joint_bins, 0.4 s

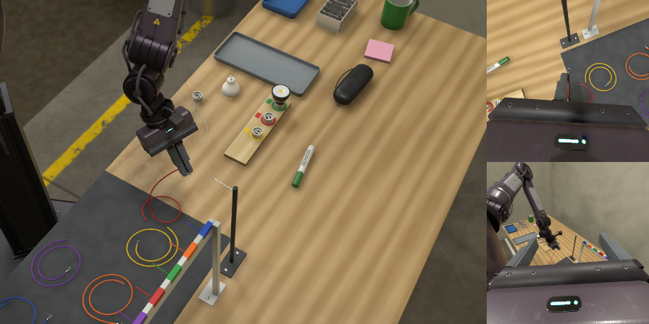R joints 45 48 0 134 -66 28 -95, 359 -47 647, 10 98 -19, 98 -7 17, 110. L joints -24 116 -26 134 -18 -38 -50, 355 395 203, 45 21 -87, 21 -97 -13, 3. Torso joints 931. Camera 1079 178 1241, -54 26 -80, 39 92 4

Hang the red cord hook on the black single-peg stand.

128 128 128 128 128 128 128 255 132 137 125 142 135 102 145 1 128
